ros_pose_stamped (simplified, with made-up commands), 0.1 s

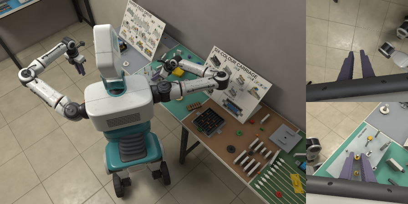R 363 -243 855, 33 51 -80, 84 -55 0, 19. L 470 220 937, 0 -1 -100, -69 -73 0, 19. Base. Camera -719 -54 2150, 56 -9 -82, -23 -97 -6
right_pose: {position: {x: 0.3631, y: -0.2430, z: 0.8554}, orientation: {x: -0.833, y: -0.453, z: -0.282, w: 0.151}}
right_gripper: {position: 0.0189}
left_pose: {position: {x: 0.4702, y: 0.2203, z: 0.9370}, orientation: {x: 0.930, y: -0.369, z: 0.001, w: 0.002}}
left_gripper: {position: 0.0189}
base: {forward: 0.0000, left: 0.0000, turn_left: 0.000}

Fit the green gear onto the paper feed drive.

right_pose: {position: {x: 0.3631, y: -0.2430, z: 0.8580}, orientation: {x: -0.833, y: -0.452, z: -0.282, w: 0.151}}
